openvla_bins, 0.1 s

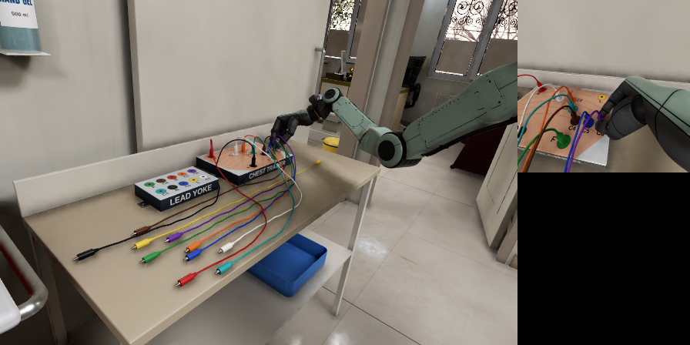R 66 -112 1175, -49 87 -5, -68 -35 64, 0, tips 19 42 148, 23 68 151, 8 52 88, -14 49 78. Base. Camera 424, 9 -91 -40

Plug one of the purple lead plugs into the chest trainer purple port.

128 128 128 128 128 128 0 128 129 128 128 127 128 128 128 126 128 128 128 128 128 128
